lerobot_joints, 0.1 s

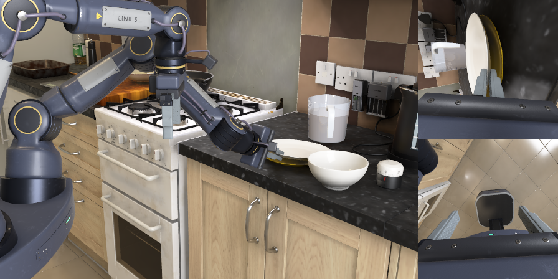R joints -46 38 -8 72 -11 83 41, 443 50 1104, 0 0 -100, 0 -100 0, 110. L joints 5 55 11 80 -115 60 30, 702 319 944, 63 62 -46, -32 -33 -89, 5. Torso joints 513. Camera 595 -955 1398, -7 95 -31, 100 7 0
{"right_j1.pos": -45.5, "right_j2.pos": 38.0, "right_j3.pos": -8.3, "right_j4.pos": 71.9, "right_j5.pos": -10.6, "right_j6.pos": 83.2, "right_j7.pos": 40.8, "right_grip.pos": 100, "left_j1.pos": 4.9, "left_j2.pos": 55.2, "left_j3.pos": 10.9, "left_j4.pos": 79.7, "left_j5.pos": -114.9, "left_j6.pos": 59.7, "left_j7.pos": 29.9, "left_grip.pos": 5, "t1.pos": 512.9}

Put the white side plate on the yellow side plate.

{"right_j1.pos": -45.5, "right_j2.pos": 38.0, "right_j3.pos": -8.3, "right_j4.pos": 71.9, "right_j5.pos": -10.6, "right_j6.pos": 83.2, "right_j7.pos": 40.8, "right_grip.pos": 100, "left_j1.pos": 5.0, "left_j2.pos": 55.1, "left_j3.pos": 11.0, "left_j4.pos": 79.3, "left_j5.pos": -113.9, "left_j6.pos": 59.3, "left_j7.pos": 28.5, "left_grip.pos": 18, "t1.pos": 512.9}
